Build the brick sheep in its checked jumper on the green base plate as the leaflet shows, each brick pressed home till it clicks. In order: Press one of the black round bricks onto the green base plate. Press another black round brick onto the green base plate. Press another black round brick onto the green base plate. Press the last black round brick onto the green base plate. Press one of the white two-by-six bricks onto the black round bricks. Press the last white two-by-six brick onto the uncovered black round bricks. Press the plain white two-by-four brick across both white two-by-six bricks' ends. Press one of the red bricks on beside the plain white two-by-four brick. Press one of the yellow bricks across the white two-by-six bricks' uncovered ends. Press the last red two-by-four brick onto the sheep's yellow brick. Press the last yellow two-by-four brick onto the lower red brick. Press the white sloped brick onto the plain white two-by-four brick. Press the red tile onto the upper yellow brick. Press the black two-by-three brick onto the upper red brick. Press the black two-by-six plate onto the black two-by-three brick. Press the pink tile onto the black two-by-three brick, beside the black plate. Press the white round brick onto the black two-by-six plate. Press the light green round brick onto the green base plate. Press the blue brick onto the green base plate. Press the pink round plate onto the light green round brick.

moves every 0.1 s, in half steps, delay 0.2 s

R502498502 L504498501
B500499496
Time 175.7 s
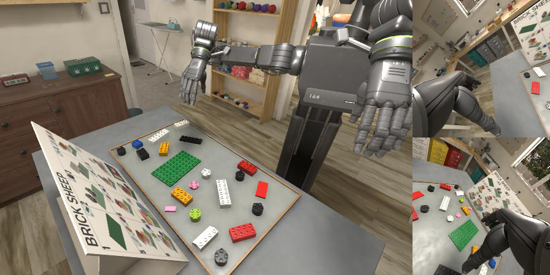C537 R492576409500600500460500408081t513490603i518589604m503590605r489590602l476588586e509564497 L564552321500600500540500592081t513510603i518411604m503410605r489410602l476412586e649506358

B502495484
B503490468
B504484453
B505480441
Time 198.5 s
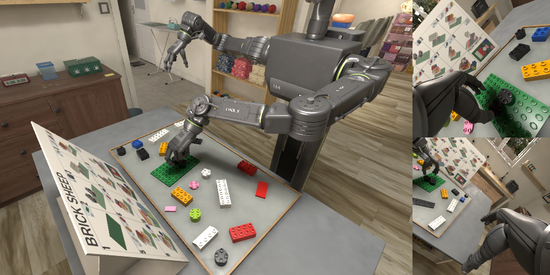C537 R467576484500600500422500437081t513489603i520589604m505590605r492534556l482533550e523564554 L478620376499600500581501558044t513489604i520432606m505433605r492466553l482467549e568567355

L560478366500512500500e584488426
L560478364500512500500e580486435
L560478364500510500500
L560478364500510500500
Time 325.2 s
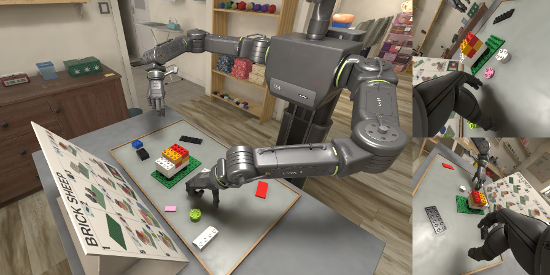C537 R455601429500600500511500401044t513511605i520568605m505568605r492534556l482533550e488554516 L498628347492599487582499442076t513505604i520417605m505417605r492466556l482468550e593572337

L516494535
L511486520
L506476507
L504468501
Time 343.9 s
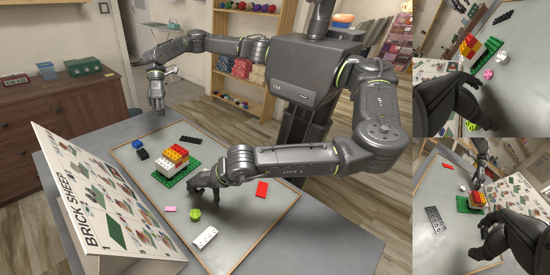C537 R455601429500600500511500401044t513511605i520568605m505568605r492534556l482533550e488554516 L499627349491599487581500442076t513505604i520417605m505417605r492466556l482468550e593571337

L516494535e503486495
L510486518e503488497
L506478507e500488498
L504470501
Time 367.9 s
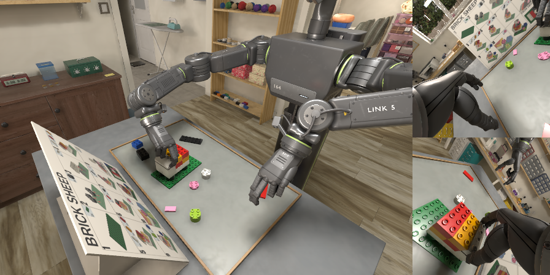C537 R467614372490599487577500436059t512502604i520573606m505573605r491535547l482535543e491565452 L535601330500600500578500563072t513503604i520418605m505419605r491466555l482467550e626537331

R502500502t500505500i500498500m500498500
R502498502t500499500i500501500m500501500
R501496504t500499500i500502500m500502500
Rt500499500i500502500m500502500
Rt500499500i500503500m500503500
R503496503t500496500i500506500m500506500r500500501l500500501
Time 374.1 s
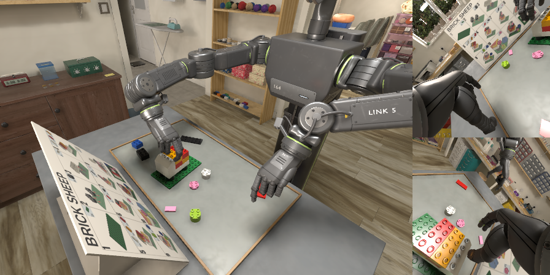C537 R472603369494600494576500435046t513510604i520569605m505569605r491534555l482533550e493559448 L536604333500600500584500554040t513496598i513424601m505463562r491466555l482467550e628538331

R523490622503542495500t499498500m500499500 L518536553500552500500t500495499i500505500m501500499r500500499l501500499e523540493
R527500629503546493500r500500501 L518538551500554500500t500498498i500502497m501500500r501500500l501500500
R527502629503548493500 L518538551500554502500t500499499i500501498
R527504629503548493500 L517538549500554502500t500496500i501504498m500500498r500500498l500500499
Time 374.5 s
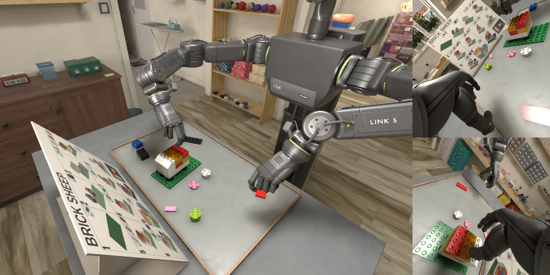C537 R474600385494600496561501421043t513512604i520567605m505568605r491534556l482533550e484556474 L539610341501600500596499529029t513489593i513432596m505463562r492466555l482467549e631543330

R527504629503548493500e507490652 L518538551500552502500t500500498i500500498m500500501r499500500l500500501
R525504630503548493500e521488647 L517540549500552500500t500499499i500501499m499500500l499500500e501528496
R525504628501548494500e530492641 L519542549500552500500t500502498i500497498m500500501r500500501l500500501
R523504622501546494500e538498631 L519544547500552500500i500499499
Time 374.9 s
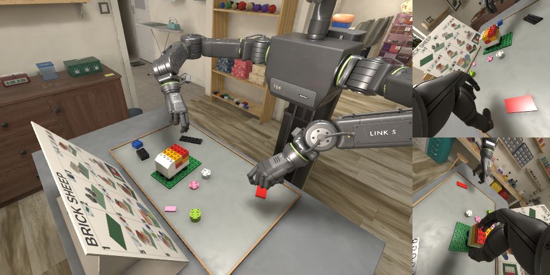C537 R478601408496600499536500407044t512511604i520567605m505568605r491534556l482533550e484554499 L541617350500600500600500497028t513488592i513433593m505463562r491466555l482467550e632546329

R523504612501544494500e543500619 L516542544500552500500
R519504594501534494500 L515544538500546500500
R514502573501524496500 L511544530500536500500
R510502545 L509532521502524500500e489522498
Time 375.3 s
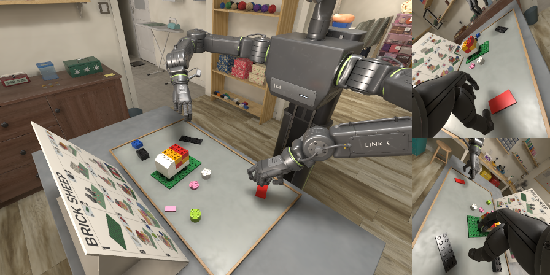C537 R481601423499600499517499401044t512511604i520567605m505568605r491534556l482533550e490554519 L544623355500600499596500474029t513489591i513432592m506463562r492466555l482467550e631550329

R505500523
hold
hold
hold
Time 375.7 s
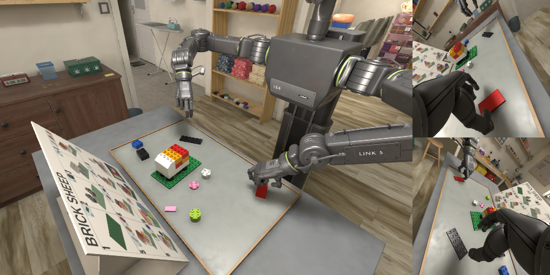C537 R482602429500600500511500401044t512511604i520567605m505568605r491534556l482533550e492555524 L544627358500600500593500464029t513489591i513432592m506463562r492466555l482467550e630552329

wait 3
R502498498 L502500500
hold
R502498498
L502500500
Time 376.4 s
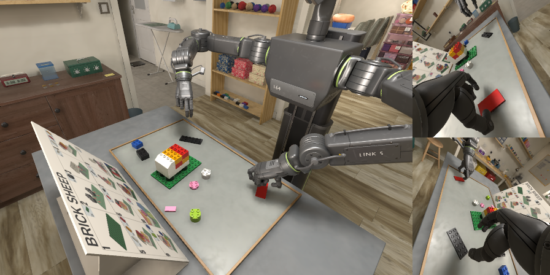C537 R482601428500600500511500401044t512511604i520567605m505568605r491534556l482533550e492555524 L544627358500600500593500464029t513489591i513432592m506463562r492466555l482467550e630552329

hold
hold
L502508500
L504516499
L504526499
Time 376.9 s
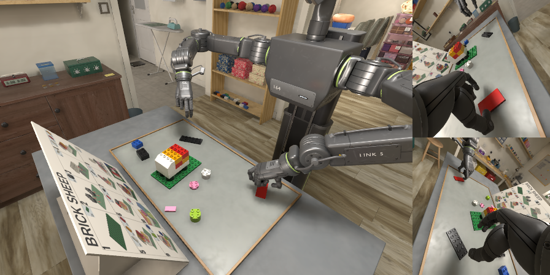C537 R482601428500600500511500401044t512511604i520567605m505568605r491534556l482533550e492555524 L544628358500600500593500464029t513489591i513432592m506463562r492466555l482467550e630553329

L504530501498498500500
L502532502
L502530502t500498500i500503500
L502526502t500495500i500505500
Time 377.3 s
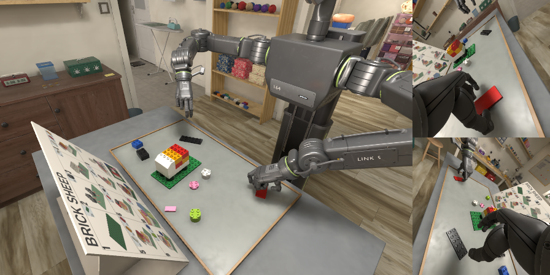C537 R482601428500600500511500401044t512511604i520567605m505568605r491534556l482533550e492555524 L545632357500600500593500464029t513489591i513432592m506463562r492466555l482467550e629555328

L502520500
Lt501496500i501505500
Li501505500
hold
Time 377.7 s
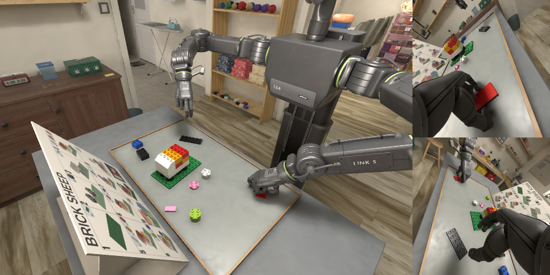C537 R482601428500600500511500401044t512511604i520567605m505568605r491534556l482533550e492555524 L545635357500600500594500465023t513485591i513436591m506463562r492466555l482467550e628556328

Lt500498500i500505501
Lt500498500i500504501
Lt500497500i500504501
Lt500500499i500502500
L504504501500500500500t500497499i500504499m500500498r500500498l500500498
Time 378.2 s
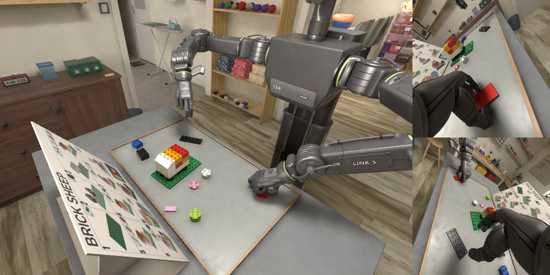C537 R482601428500600500511500401044t512511604i520567605m505568605r491534556l482533550e492555524 L544635357500600500594500465018t514483590i514442591m506463562r492466555l482467550e628556328

Lt500496499i501505499m500500497
L502500502t501495499i501506499r500500497l501500498
L498482502m500500497l501500498
L489462505500496500500r500500498
L469442509500484500500m500500497r500500498l500500498
L450432515500468500500
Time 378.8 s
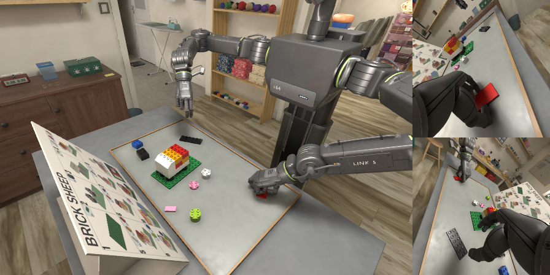C537 R482601428500600500511500401044t512511604i520567605m505568605r491534556l482533550e492555524 L544634357500600500594500465017t514482591i514442591m506463558r492466552l483467547e629556328

L429432522500456500500t499495498m500500497r500500498l500500498
L415438525500450500500e421482505
L408444529500448502500m500500498r500500498l500499498e408484510
L406448527500448502500
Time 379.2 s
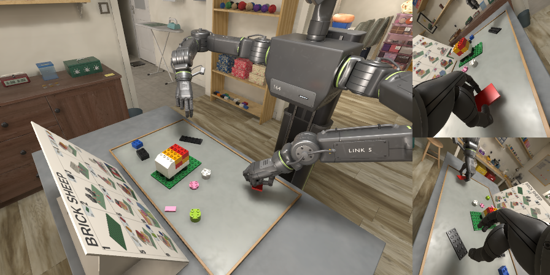C537 R482601428500600500511500401044t512511604i520567605m505568605r491534556l482533550e492555524 L537625360501600500598499480017t514481591i514442592m506463555r492466550l482467545e622553329

L404452530500448502500
L404454530500448502500t500496498m500499499r500499499l500499499
L402458530498448502500
L400464531498446502500
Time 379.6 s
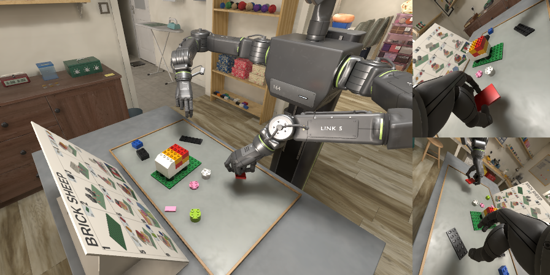C537 R482601428500600500511500401044t512511604i520567605m505568605r491534556l482533550e492555524 L522617363501600500600499507016t514481591i514442592m506463554r492466548l482466544e606551331

L400468531498446502500
L398474531500446502500r499499499e383494563
L398480531500448502500e383496573
L396486529500448500500
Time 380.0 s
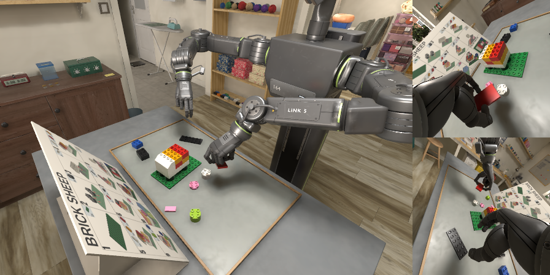C537 R482601428500600500511500401044t512511604i520567605m505568605r491534556l482533550e492555524 L506611368500600500594500535017t514481591i514442592m506462553r492465548l482465543e589550338

L396490531498448500500
L396492529498448502500
L398498531498452502500e400514613
L404502528498456502500e409526617
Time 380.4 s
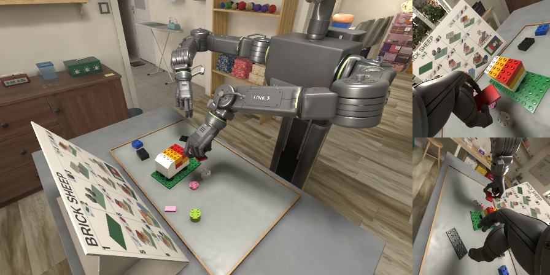C537 R482601428500600500511500401044t512511604i520567605m505568605r491534556l482533550e492554524 L487609373501600500578499563017t514481591i514442592m506462553r491465547l482465543e571550352

L421512524498470502500e430538600
L444520517e451546574
L469520509e473538543
L488512503500498502500e486524521
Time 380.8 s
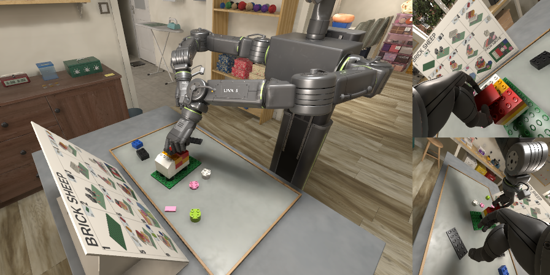C537 R481602428500600500511500401044t512511604i520567605m505568605r491534556l482533550e492554524 L473610377500600500564500577017t514481591i514442592m506462553r491465547l482465543e559555367

L498504500
hold
hold
hold
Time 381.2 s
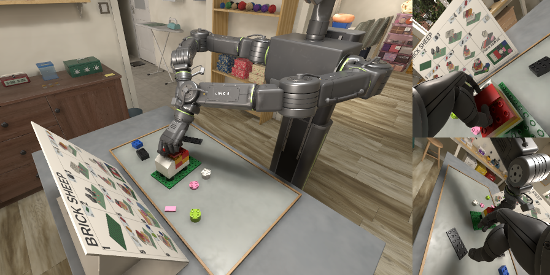C537 R482601428500600500511500401044t512511604i520567605m505568605r491534556l482533550e492554524 L471612377500600500564500577017t514481591i514442592m506462553r491465547l482465543e558557369

hold
hold
L505498497
hold
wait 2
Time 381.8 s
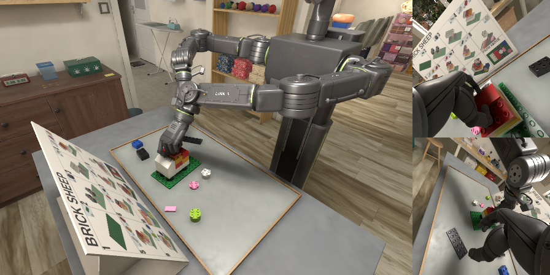C537 R482601428500600500511500401044t512511604i520567605m505568605r491534556l482533550e492554524 L471612377500600500564500577017t514481591i514442592m506462553r491465547l482465543e558557369

hold
L502498500500498500500
L502496500500496500500
L502498500
L504502499500496500500
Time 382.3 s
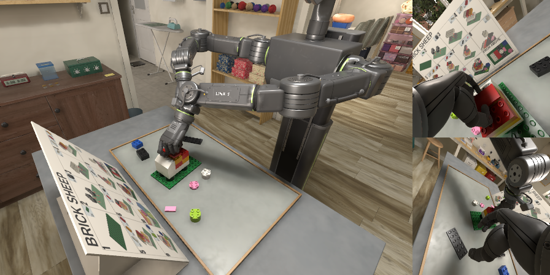C537 R482601428500600500511500401044t512511604i520567605m505568605r491534556l482533550e492554524 L471612377500600500563500578017t514481591i514442592m506462553r491465547l482465543e558557369

L504506499
L504506499
hold
hold
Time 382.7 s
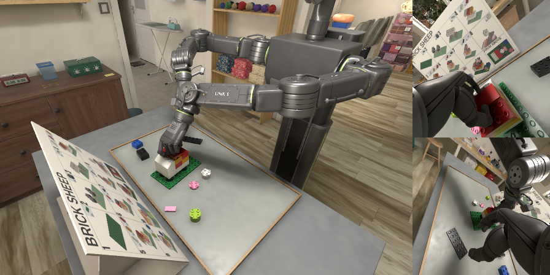C537 R482601428500600500511500401044t512511604i520567605m505568605r491534556l482533550e492554524 L471612377500600500562500579017t514481591i514442592m506462553r491465547l482465543e558558370

L502500500t500498500i500503499
L502496500t499500500i500501500
Lt500501500i500499500
Lt500502500i500498500
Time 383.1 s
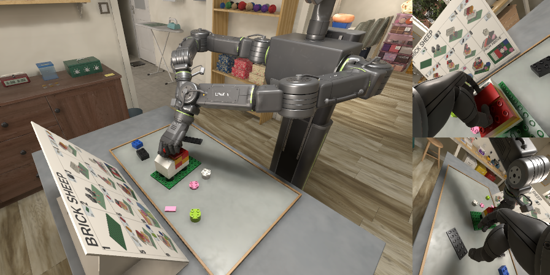C537 R482601428500600500511500401044t512511604i520567605m505568605r491534556l482533550e492554524 L471613377500600500562500579017t514482591i514442592m506462553r491465547l482465543e558558370

L504496499t500503500i500497500
L504494501t500504500i500495500m500500501r500500501l500500501
L507486503t499505500i499493500m500501504r500500503
L510476506503500497500m500500505r500501503l500502504
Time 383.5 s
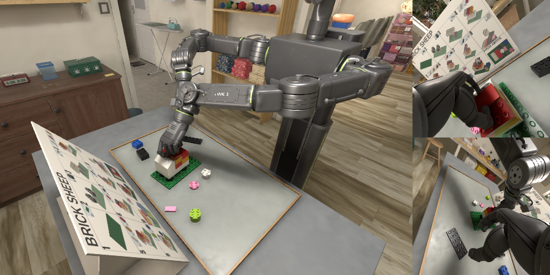C537 R482601428500600500511500401044t512511604i520567605m505568605r491534556l482533550e492554524 L471612377500600500562500579022t514485591i514438592m506462553r491465547l482465543e558558370

L516474517509500494500m500500505r500501505l500501503
L525480529514500489500m500500505l501502503
L528496533512500489500m500501504r500500503l501501503
L525510527510500492500m500501503
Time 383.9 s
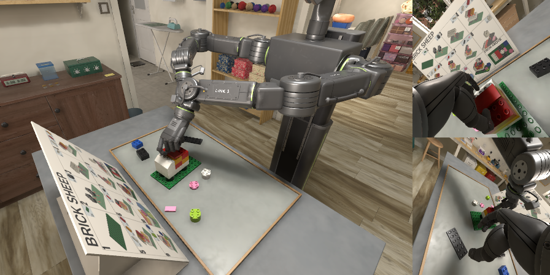C537 R482601428500600500511500401044t512511604i520567605m505568605r491534556l482533550e492554524 L473609379502600503562496579028t513488591i513433592m506463559r491466552l481467547e558556369

L516520517r500500502
L510528508l500500501
L505528503
L505530503r500500501
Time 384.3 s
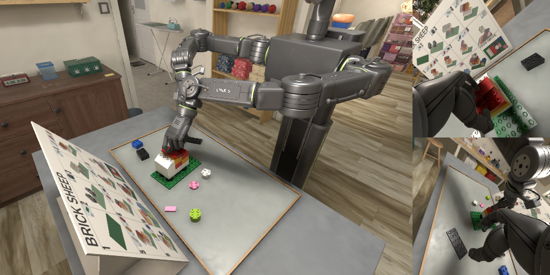C537 R482601428500600500511500401044t512511604i520567605m505568605r491534556l482533550e492554524 L475611383506600508561490578028t513488591i513433591m506464562r491466555l482468549e558557369

R502500500 L505532503
L505532503
Li499500504
Li499500505
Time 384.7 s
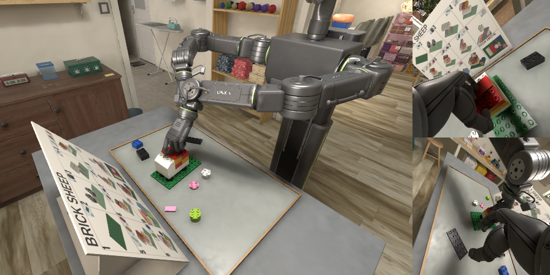C537 R482601428500600500511500401044t512511604i520567605m505568605r491534556l482533550e492554524 L475613383504600507561492579028t513488591i514433587m506464562r491466555l482468550e558559369

L505510503i499500506
L505494503i499499507
L505478503i499499508
L505466503e498478502
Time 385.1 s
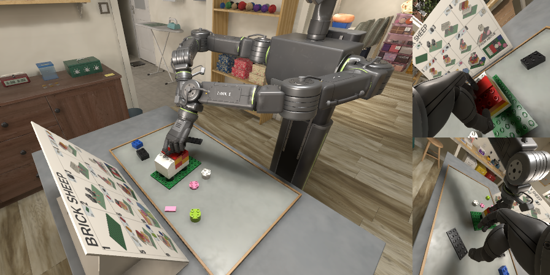C537 R482602428500600500511500401044t512511604i520567605m505568605r491534556l482533550e492555524 L475612383505600507561492578027t513488591i513434590m506464562r491466555l482468550e558558369

L505462503
L504462501i500499500
Li500501497
L504486499i500501496
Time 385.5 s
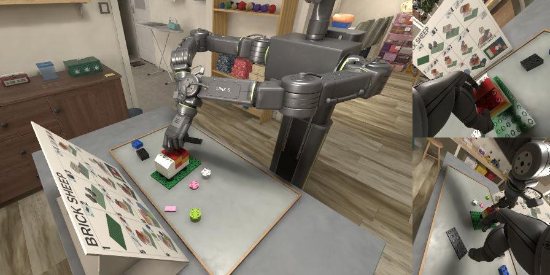C537 R481602428500600500511500401044t512511604i520567605m505568605r491534556l482533550e492554524 L475608383506600508561490578028t513488591i513432595m506464562r491466555l482468550e558555369

hold
Li500500499
hold
hold
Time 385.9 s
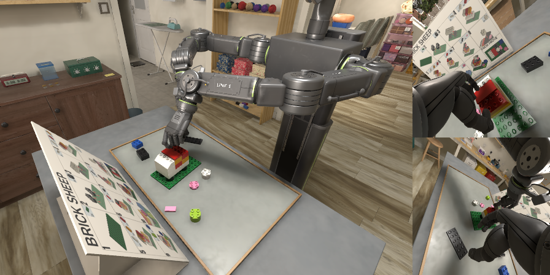C537 R482602428500600500511500401044t512511604i520567605m505568605r491534556l482533550e492554524 L475606383506599508561490578028t513488591i513433591m506464562r491466555l482468550e558554369

R488504490500512500500 L506484492
R469512480500522500500 L510472481
R447520467500536500500 L519468455501506506500e524472460
R433524456500544500500 L527476428504512509500e544474433
R425526449500550500500 L537492401507520515500e567488405
